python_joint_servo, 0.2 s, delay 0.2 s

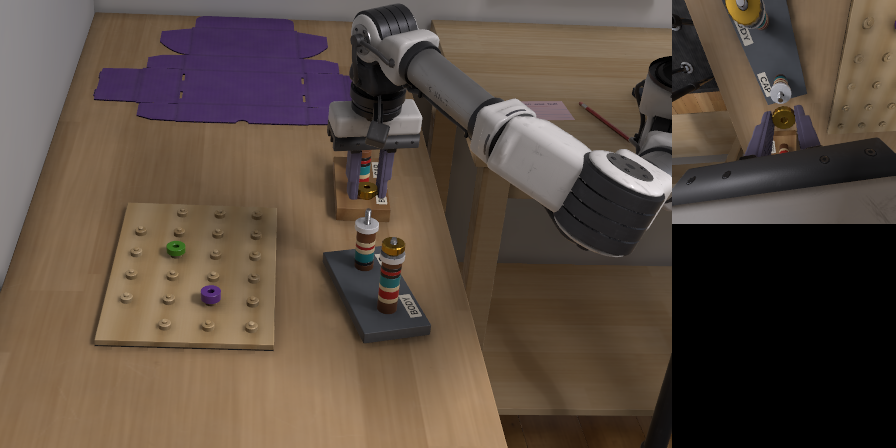R joints -72 103 74 118 70 94 -158, 644 59 135, 3 -7 -100, 94 33 0, 28. Torso joints 580. Base. Camera 570 1344 866, 7 -85 -52, -99 -12 6
arm.servo_j([-1.257, 1.792, 1.294, 2.062, 1.218, 1.632, -2.765])
arm.gripper.move(0.028)
torso.move(0.580)
base.move(0.000, 0.000, 0.000)

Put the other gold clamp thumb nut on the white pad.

arm.servo_j([-1.279, 1.785, 1.294, 2.071, 1.222, 1.633, -2.750])
arm.gripper.move(0.018)
